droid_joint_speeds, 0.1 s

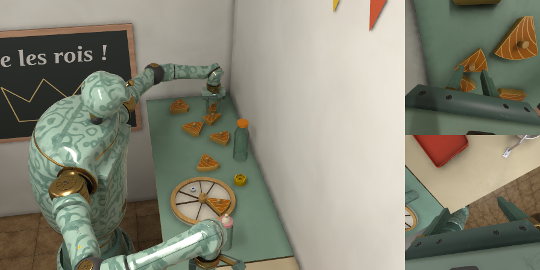R joints 107 63 -78 89 -138 134 157, 522 -409 251, 0 0 -100, 0 -100 0, 110. L joints 55 81 -50 61 -123 97 50, 404 686 67, -1 1 -100, -98 -21 1, 39. Torso joints 242. Base. Camera 602 -1085 1293, -11 78 -61, 99 14 1

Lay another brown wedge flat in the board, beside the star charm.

[0.00, 0.01, 0.00, 0.00, 0.00, 0.00, 0.00, 0.00, -0.10, -0.09, 0.00, -0.08, 0.06, -0.17, 0.10, 0.65, 0.000, 0.000, 0.000, 0.00]
